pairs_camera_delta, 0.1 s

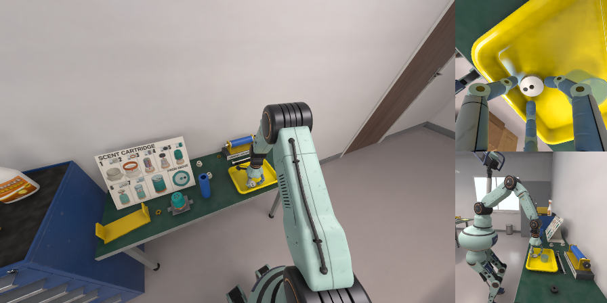R 147 183 901, 0 74 67, 61 -53 58, 51, tips 0 -34 147, 29 17 146, -29 16 146. Base. Camera 776, 0 -73 -68

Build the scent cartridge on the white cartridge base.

position x=+0 y=+8 z=+8 rotation rx=+0.5 ry=+0.0 rz=+0.0 grip=-6 thumb thumb_x=+0 thumb_y=+6 thumb_z=+0 index index_x=-4 index_y=-2 index_z=+0 middle middle_x=+4 middle_y=-2 middle_z=+0 | base forward=+0 left=+0 turn_left=+0.0
